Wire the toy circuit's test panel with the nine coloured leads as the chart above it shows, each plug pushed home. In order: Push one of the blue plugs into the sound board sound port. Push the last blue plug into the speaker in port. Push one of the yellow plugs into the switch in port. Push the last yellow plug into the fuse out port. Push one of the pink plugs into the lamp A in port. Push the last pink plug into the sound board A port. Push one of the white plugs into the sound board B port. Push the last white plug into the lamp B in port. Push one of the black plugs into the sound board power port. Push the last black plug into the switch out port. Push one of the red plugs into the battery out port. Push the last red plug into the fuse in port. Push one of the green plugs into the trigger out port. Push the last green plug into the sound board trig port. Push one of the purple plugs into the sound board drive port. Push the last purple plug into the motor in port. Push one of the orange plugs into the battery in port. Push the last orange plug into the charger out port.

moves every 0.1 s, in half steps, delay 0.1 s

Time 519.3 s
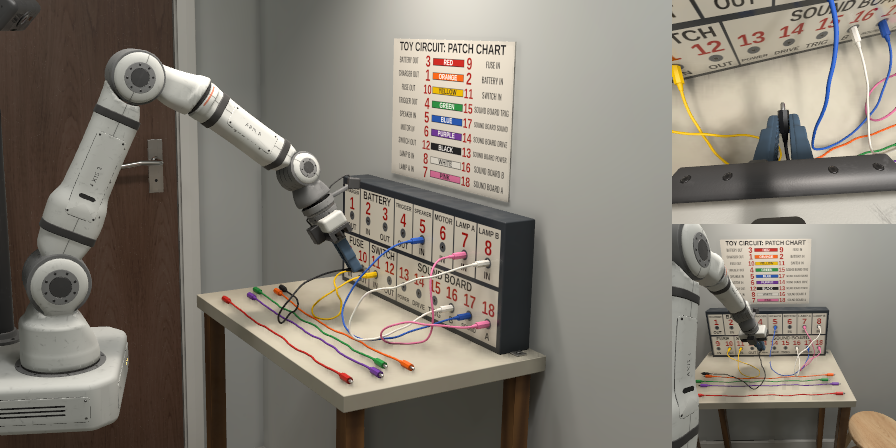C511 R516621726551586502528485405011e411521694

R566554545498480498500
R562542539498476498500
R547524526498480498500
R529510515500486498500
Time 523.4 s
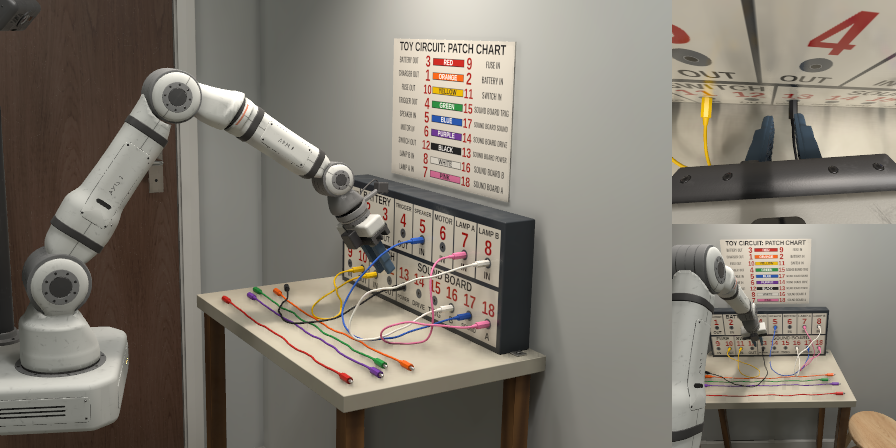C511 R530621742549585517556484419022e426530701

R449440556504462504500
R447450562504462504500
R441464561504462506500
R433478557504462506500
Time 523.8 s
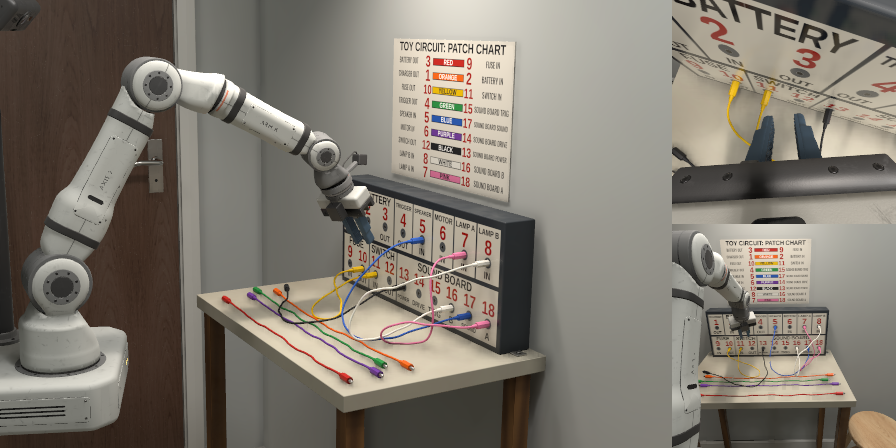C511 R518609754540586532576488437022e417525699

R425494553504460506500
R418508550504462506500
R414522548504462506500
R412532546504462506500
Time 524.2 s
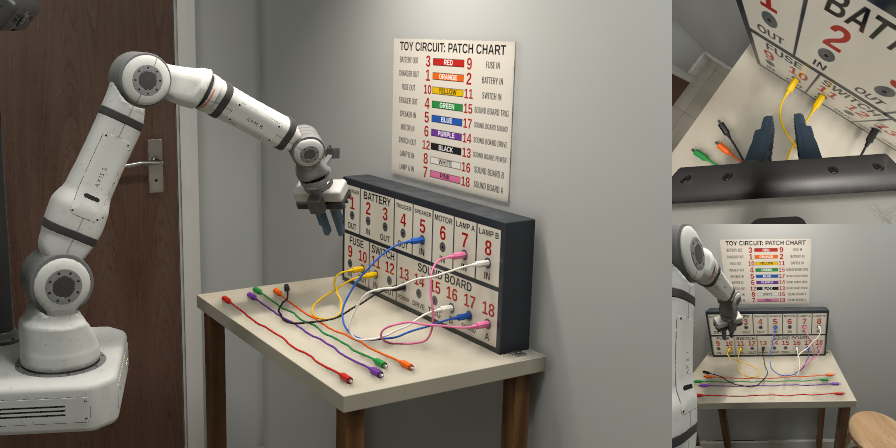C511 R501609766526586543592492461022e412522700

R414540542502462506500
R418550538502462506500
R428560531502462506500
R445566521502466506500
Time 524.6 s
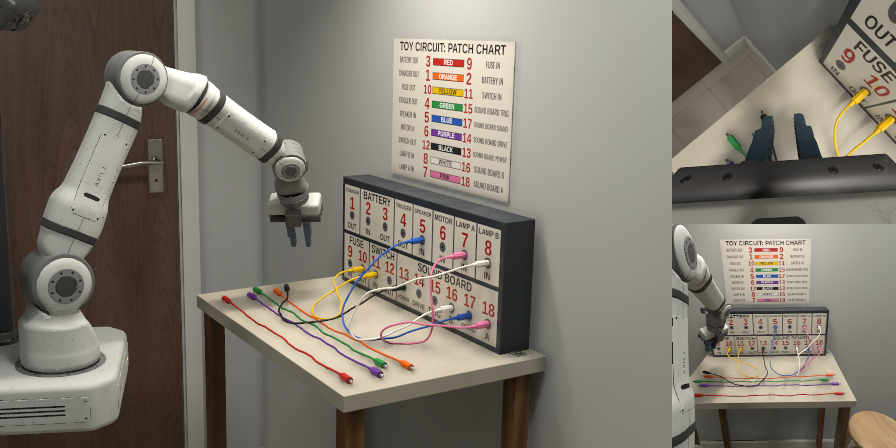C511 R483618775509587549599496489022e410522702

R465558514500472506500
R484546507500480504500
R494528502500488502500
hold
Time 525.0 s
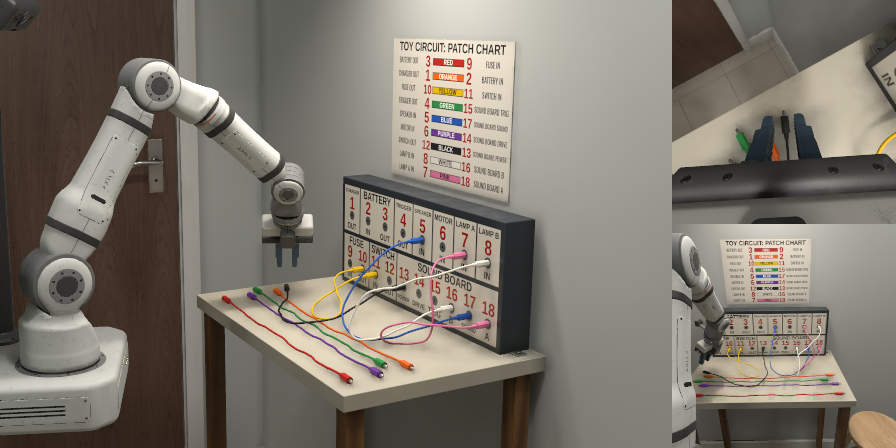C511 R477630778497587550600500507022e415525706

R500500500
hold
hold
R500516500
R500534498
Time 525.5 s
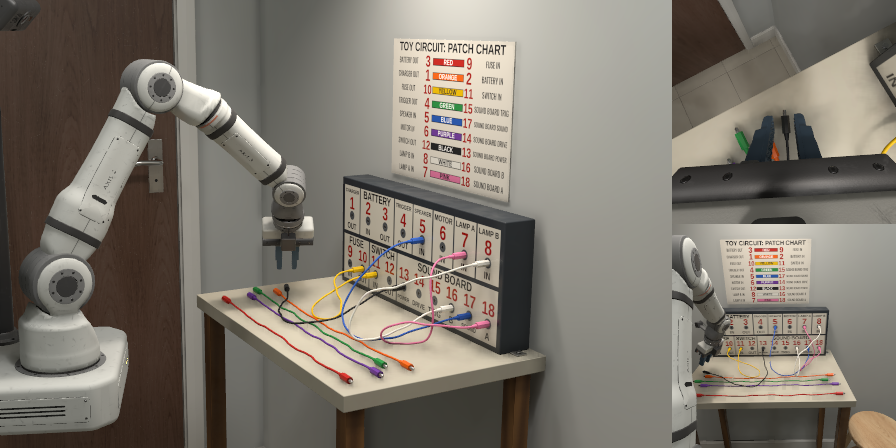C511 R477631778496587550600500508022e416526707

R502548498
R502548498
R500542498
R500530500
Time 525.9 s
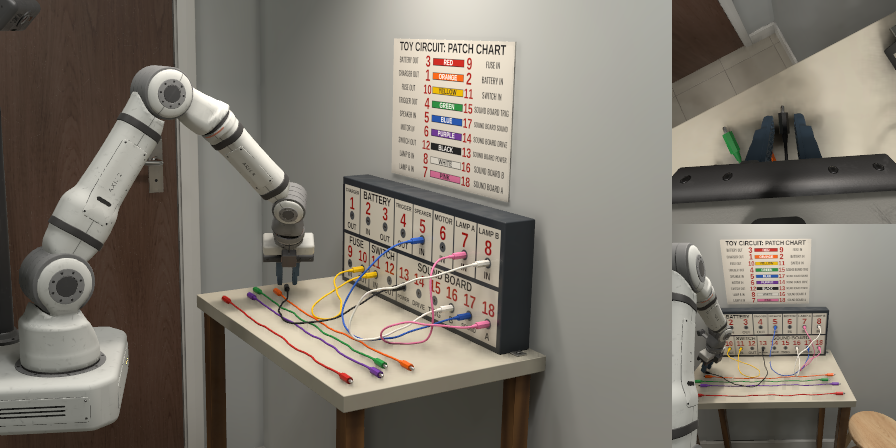C511 R477641777496587550600500508022e420529709

R498514500
hold
R500502500500498502477
hold
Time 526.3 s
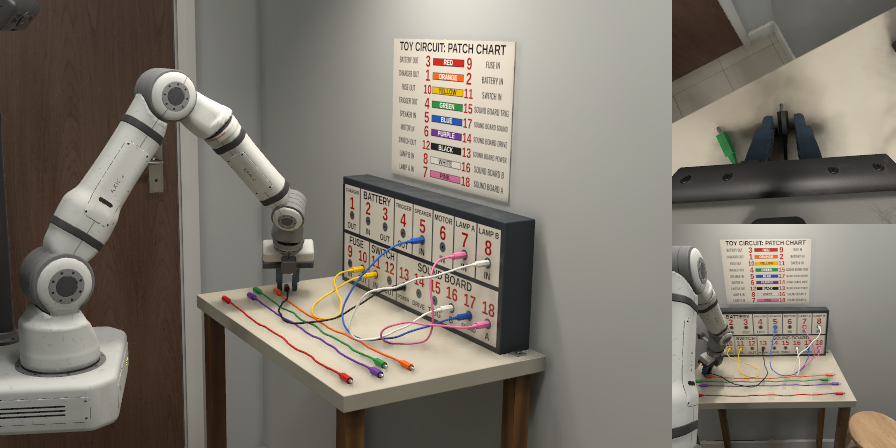C511 R477643777496587550600500509022e422530711

R500502500500500500500
hold
hold
hold
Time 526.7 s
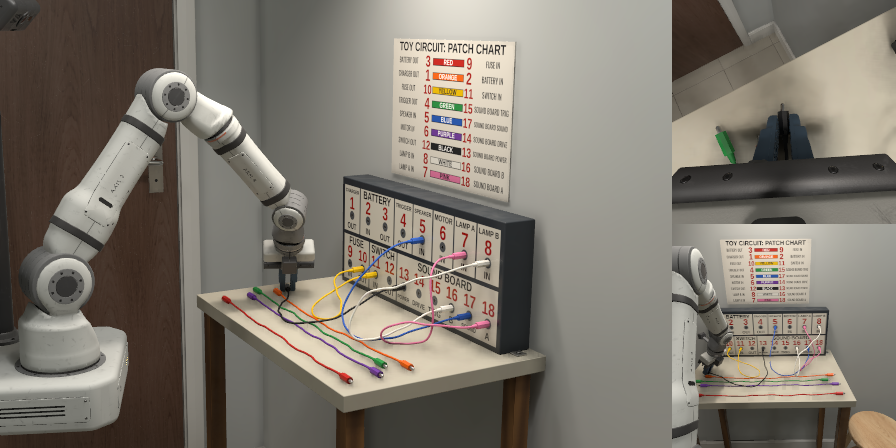C511 R477643777496586550600500509012e422530710

hold
hold
R498484500500506502500
R502466498500514502500
R512442491500522500500
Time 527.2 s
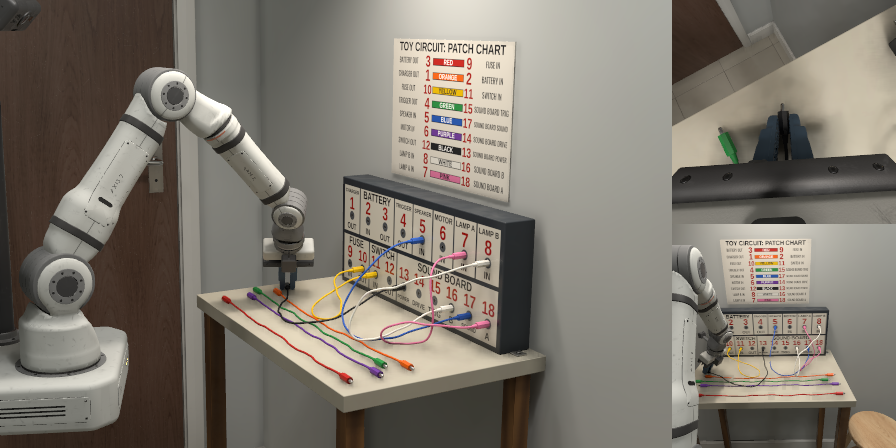C511 R477641777497586550600501506012e421530710

R523428483500530500500
R533420474498534498500
R544420468498536498500
R552426460500538500500
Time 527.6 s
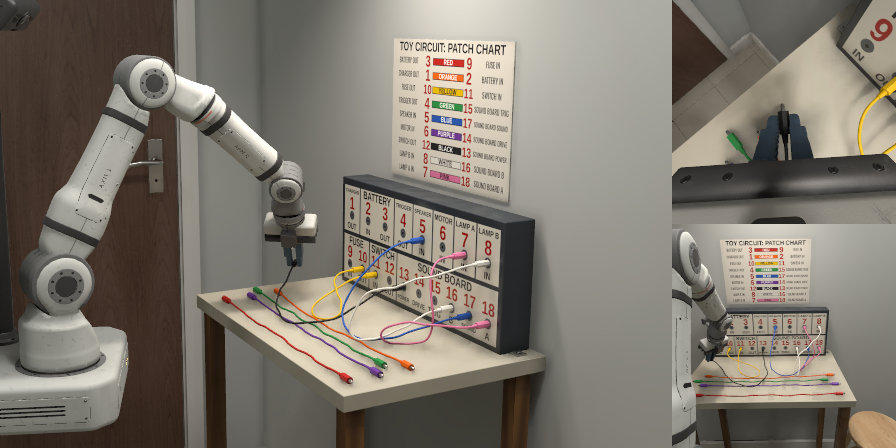C511 R483625773509587549599500483012e413524704

R558434455500538500500
R564444453500536500500
R566458451500536500500
R566482451500534500500
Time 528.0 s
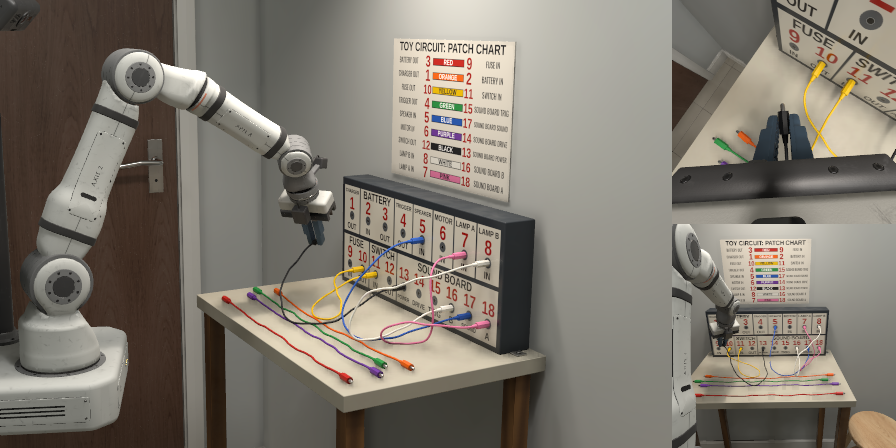C511 R496612763522586545590500456012e409521698

R560506453500534500500
R556536455498536500500
R552558456498538498500
R550570464500538498500
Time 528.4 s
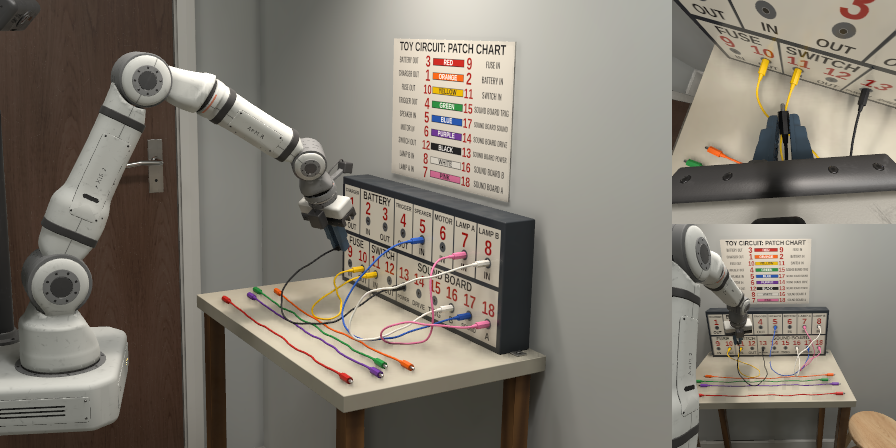C511 R509616752532587538575501434012e413522697

R549572472500536500500
R553560486498534500500
R554544501498530498500
R544526510500522498500
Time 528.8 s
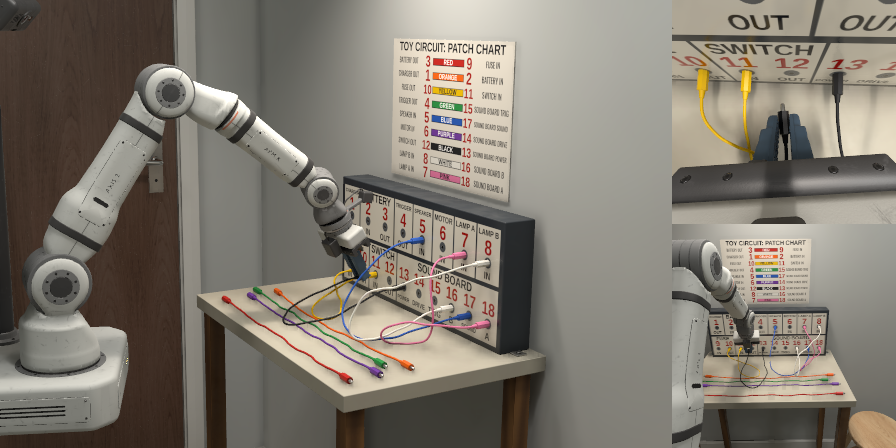C511 R520630748541587528555500416012e423528700

R530512511500516500500
R516504507
hold
hold
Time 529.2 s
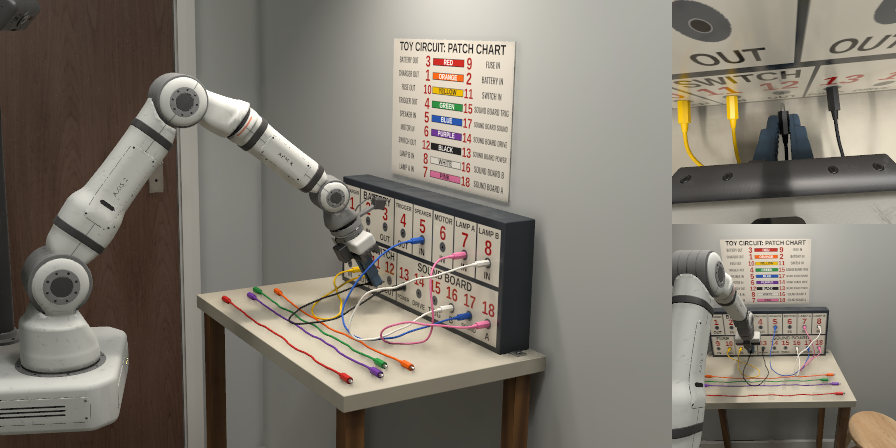C511 R526632750544587523547500412012e428532704

R498498500
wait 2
R506500504500500498500
R512498507
R516500509
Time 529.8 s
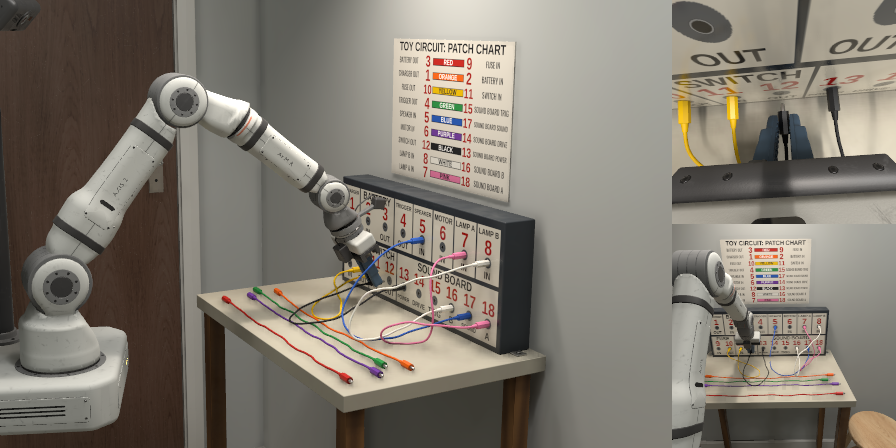C511 R526632750544586523547500412012e429532704

R516500507
R514500507
R516500509
R518500511
